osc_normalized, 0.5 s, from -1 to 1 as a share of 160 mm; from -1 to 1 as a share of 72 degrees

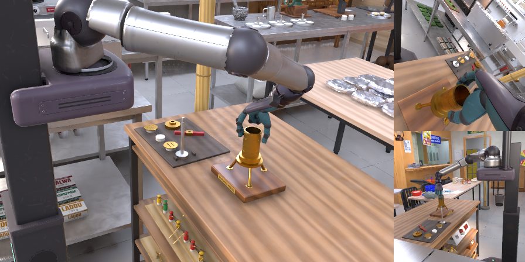R 555 -14 170, 1 1 -100, -46 89 0, 61, tips 15 9 124, 24 85 126, 6 85 126, -10 40 64, -22 39 59. Base. Camera -172 -894 750, 46 77 -45, 87 -49 5

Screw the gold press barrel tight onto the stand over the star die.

[0.001, -0.001, 0.000, 0.002, -0.005, 0.792, -0.27, 0.000, 0.000, 0.000, 0.000, 0.000, 0.000, 0.000, 0.000, 0.000, 0.000, 0.000, 0.008, 0.000, 0.000, 0.000, 0.000, 0.000, 0.000]
